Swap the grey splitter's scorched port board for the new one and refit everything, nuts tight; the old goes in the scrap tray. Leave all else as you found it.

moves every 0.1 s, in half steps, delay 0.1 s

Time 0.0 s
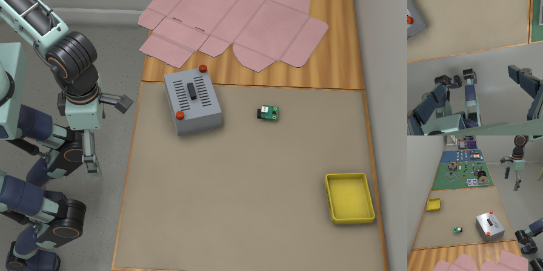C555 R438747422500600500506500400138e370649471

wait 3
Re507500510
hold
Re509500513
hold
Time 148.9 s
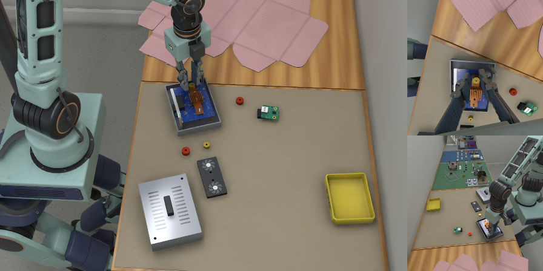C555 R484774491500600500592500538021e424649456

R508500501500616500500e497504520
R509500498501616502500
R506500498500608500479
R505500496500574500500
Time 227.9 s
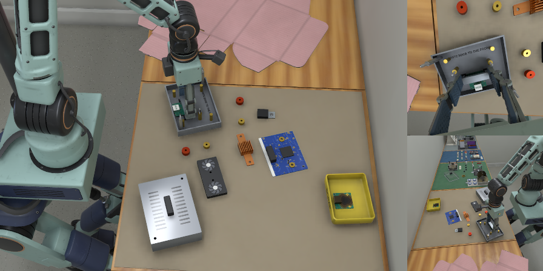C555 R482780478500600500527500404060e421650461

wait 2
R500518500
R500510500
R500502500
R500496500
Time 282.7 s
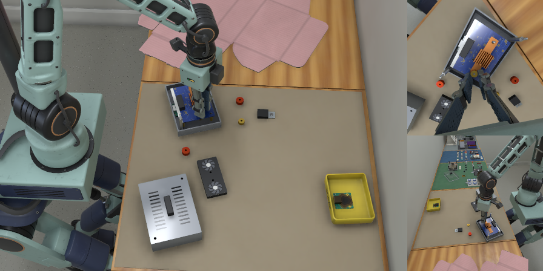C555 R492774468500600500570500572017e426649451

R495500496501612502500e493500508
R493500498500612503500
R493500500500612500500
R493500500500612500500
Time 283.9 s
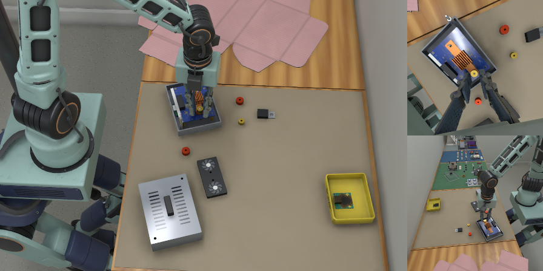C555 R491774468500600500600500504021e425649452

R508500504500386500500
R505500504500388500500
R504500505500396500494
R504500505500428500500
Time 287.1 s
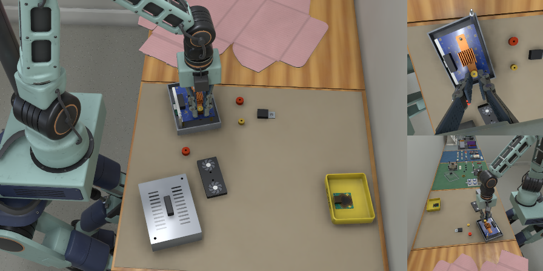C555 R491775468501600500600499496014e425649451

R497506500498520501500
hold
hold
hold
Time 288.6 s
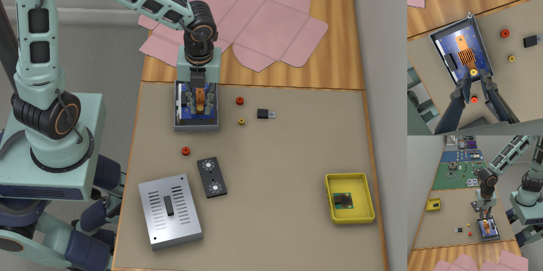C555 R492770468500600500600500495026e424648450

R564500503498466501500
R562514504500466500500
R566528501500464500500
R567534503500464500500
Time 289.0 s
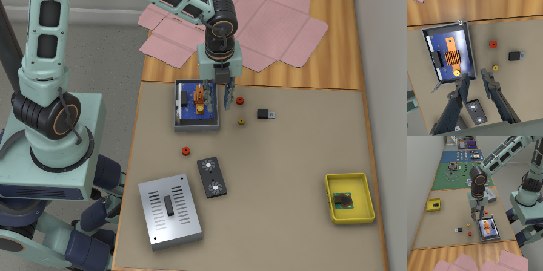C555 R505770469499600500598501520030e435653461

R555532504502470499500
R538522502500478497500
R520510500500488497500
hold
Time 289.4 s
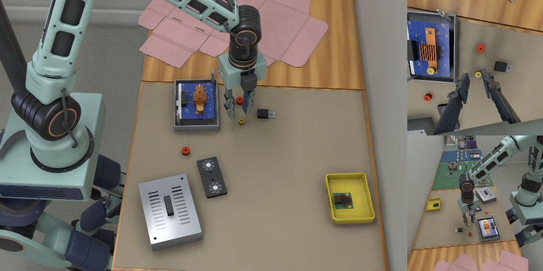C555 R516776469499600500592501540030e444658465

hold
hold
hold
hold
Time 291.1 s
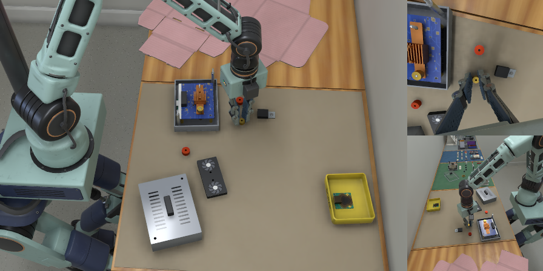C555 R516784469500600500592500540015e447660467

hold
hold
R490480507500496500500e481492501
R479458515500490500500
R461444528500480500500
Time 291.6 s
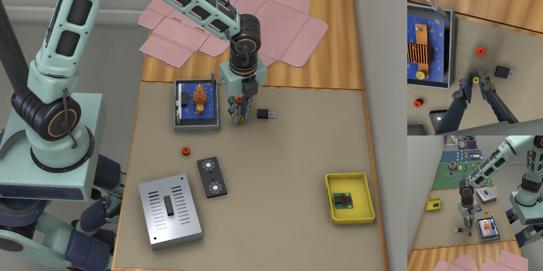C555 R514779471500600500590500543015e443658466

R448444541500472500500
R437446549498468501500
R433456551498466501500
R433474554501464502500
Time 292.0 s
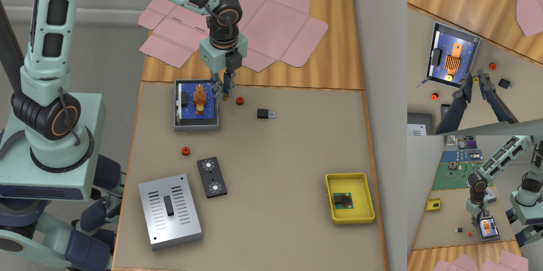C555 R501768481501600500578500563015e430651459

R432488553501464502500
R445504543500472503500
R463512530501482502500
R483512515501492502500
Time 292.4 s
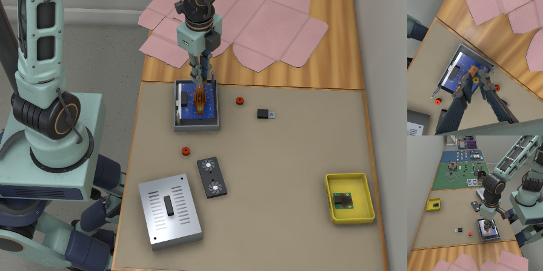C555 R490768490500600500563500578015e425649455

R494504505500496500500
hold
hold
R500504500
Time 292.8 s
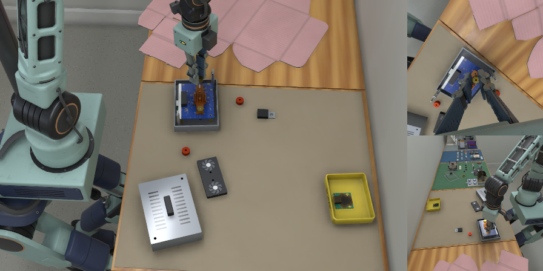C555 R489768491500600500561500579015e425649456

R500510500
R499512498
R500510500
R500510500
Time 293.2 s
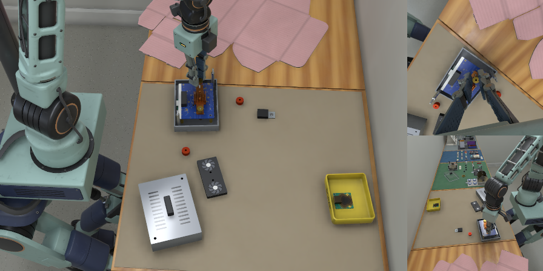C555 R489771491500600500562500579015e425650457

R500510500
R500508500
R500506500
R500504500
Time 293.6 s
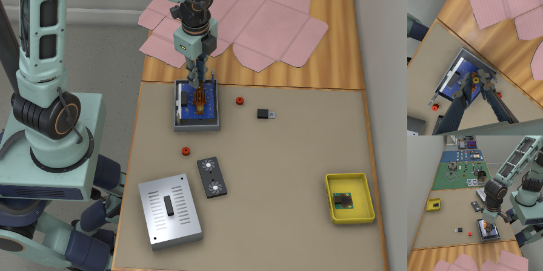C555 R489772491500600500562500579015e426650458

R500502500
hold
hold
R500504500
R500508500
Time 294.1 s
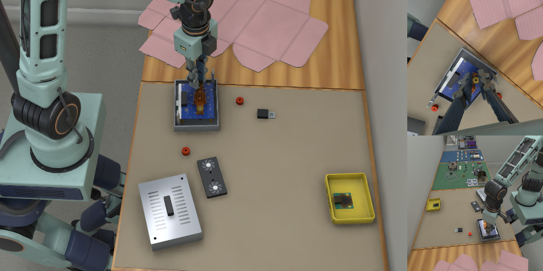C555 R489773491500600500562500579015e426650458

R500508500
R500506500500508500500
R503502500500548500500
R505502504500588500500e496504518
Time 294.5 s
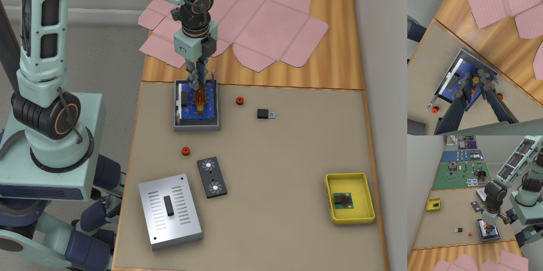C555 R489774491500600500578500562015e427650459

R507502502500608500500
R507502502500614500500
R507502500502614499500e495504521
R507502500502612499500
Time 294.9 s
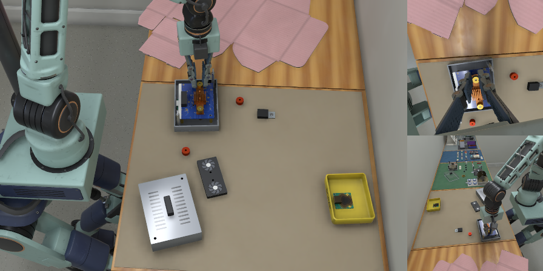C555 R490774491500600500600500494015e426651463

R508502497500612500500
R506502495500606500500
R505502496500574500500e493506518
R503502498500538500500
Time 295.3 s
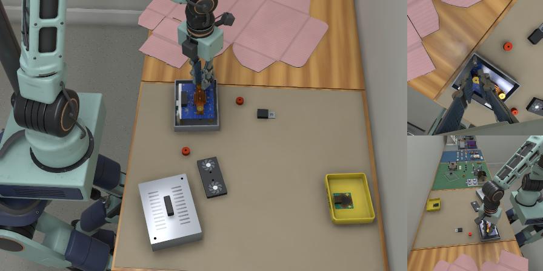C555 R491774491500600500569500428015e425652467

R502502499500516500500
hold
hold
hold
R498502501500452500510
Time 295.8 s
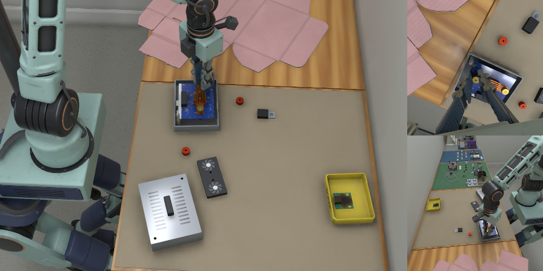C555 R491774491500600500566500425015e424653468

R495502504500406500506
R495500504500390500500
R492498503500388500500
R493498500500388500500e501496484
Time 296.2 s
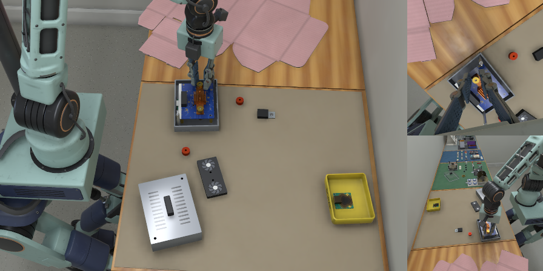C555 R491774491500600500598500481021e426651463

R493500500500388500500
R493500498500388500500
R495498496500396500479
R498498497500426500500
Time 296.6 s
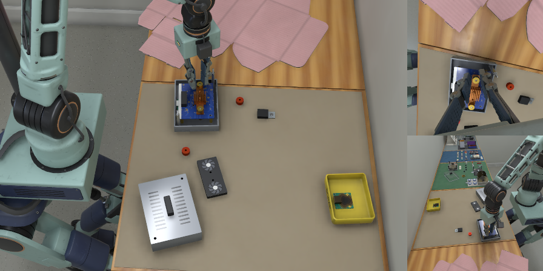C555 R489774491500600500580500560021e427651459

R499500498
R501500502500534500500
R505500504500586500500e495502516
R507500502500608500500
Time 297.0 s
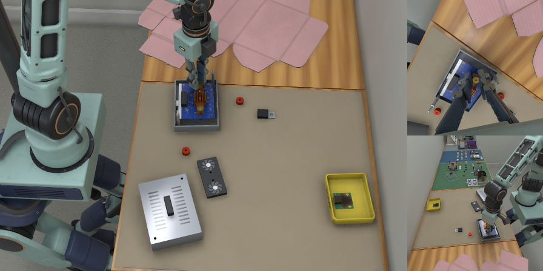C555 R489774491500600500584500554015e426651460

R507500502500612500500
R507500500500612500500
R507500500500612500500e493506520
R508500497500612500500
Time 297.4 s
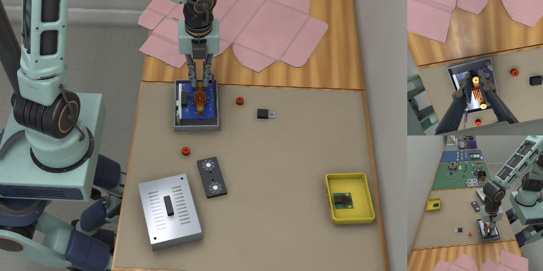C555 R490774491500600500599500483015e426652464

R506500495500606500500
R505500496500572500500
R502500499500528500510
R498500501500468500506
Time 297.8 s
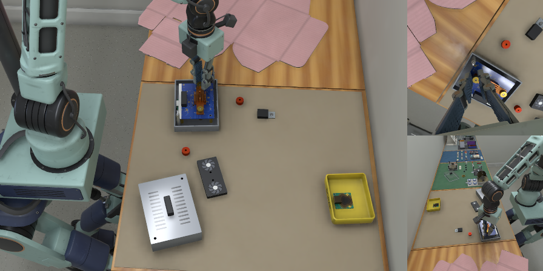C555 R492774491500600500569500428018e425652467

R495500504500416500500e502496489
R492500503500390500500
R492500503500388500500
R493500500500388500500
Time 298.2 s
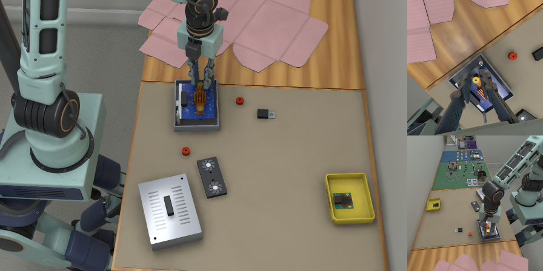C555 R490774491500600500598500481021e426652463

R492500499500390500500
R493500498500388500500
R495500496500394500479e499496488
R496500498500428500500
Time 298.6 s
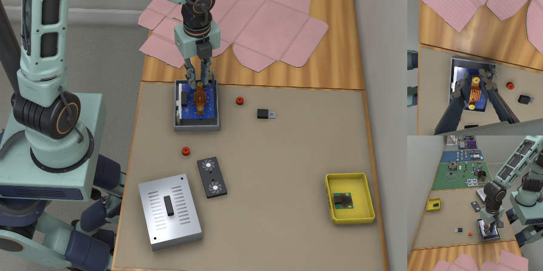C555 R489774491500600500580500560021e427651459

hold
R503500500500532500500
R505500504500584500500
R507500502500608500500
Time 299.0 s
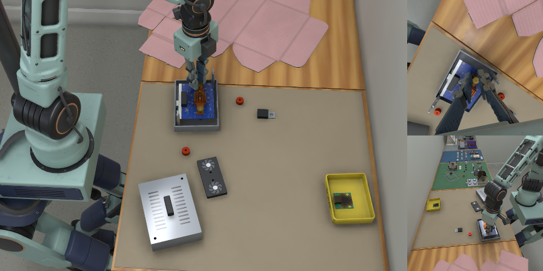C555 R489774491500600500578500562015e426651460

R508500501500612500500e494504519
R507500500500612500500
R507500500500612500500
R506500498500610500500e494504522
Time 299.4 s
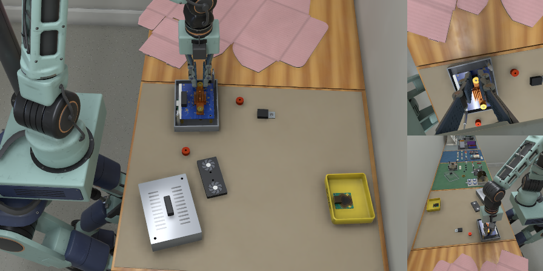C555 R491774491500600500599500483014e426652464

R505500496500604500500
R503500498500572500500
R502500499500530500510
R498500501500468500507
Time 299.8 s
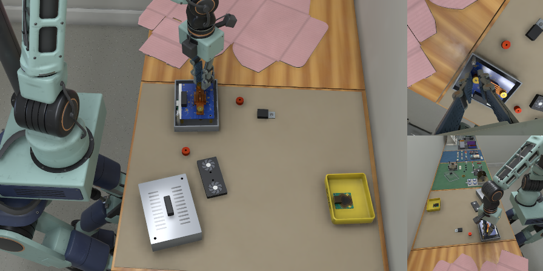C555 R492774491500600500570500428014e425652467

R495500504499416498500
R492500503499392498500
R491500502500388500500e504496485
R493500500500388500500e503498488
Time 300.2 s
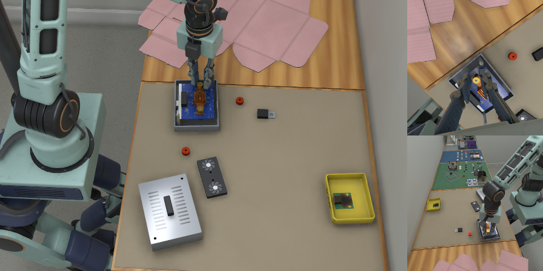C555 R490774491500600500600500491022e426651463

R494500499500388500500
R495500496500388500500
R495500496500396500478
R496500498500426500500
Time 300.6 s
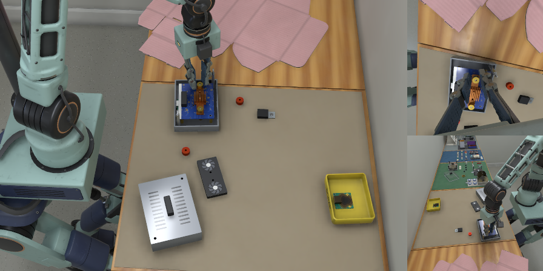C555 R489774491500600500580500560021e427651459

hold
R501500502500534500500
R504500505500586500500
R505500504500608500500e494504522
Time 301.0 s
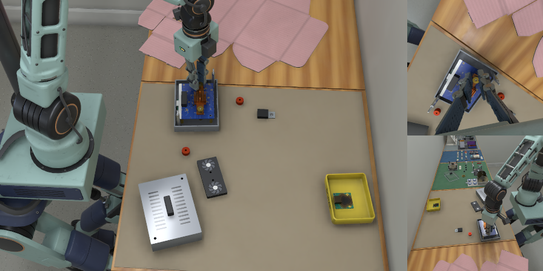C555 R489774491500600500579500562014e427651460

R507500502500612500500
R507500500500612500500
R507500500500612500500
R508500497500612500500
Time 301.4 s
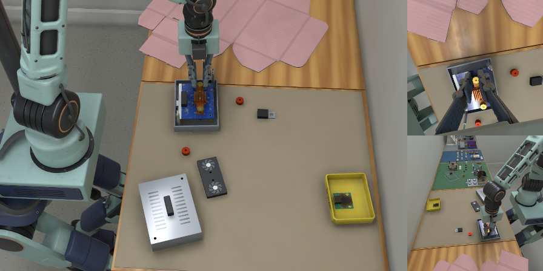C555 R491774491500600500599500483014e426652464

R505500496500604500500e491506522
R503500498500572500500
R502500499500528500510
R498500501500466500507
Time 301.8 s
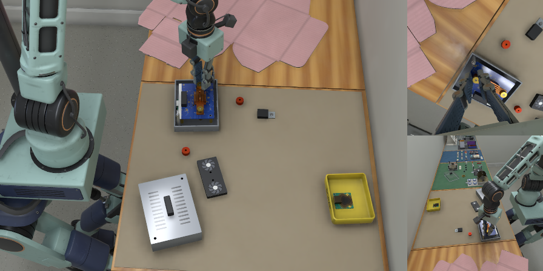C555 R492774491500600500569500428015e425652467

R495500504500416500500
R494500502500394500500
R493500500500388500500
R493500500500388500500e501496484
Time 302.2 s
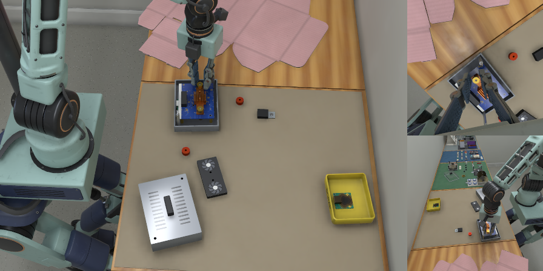C555 R490774491500600500600500492022e426651463

R493498500500390500500
R492498499500388500500
R495500496500394500478
R498500497500428500500
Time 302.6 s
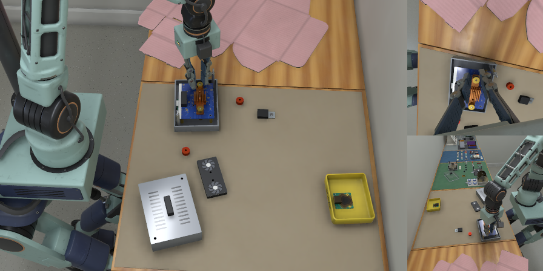C555 R489774491500600500574500567018e427651459

hold
R501500502500532500500
R505500504500584500500e495502516
R507500502500608500500
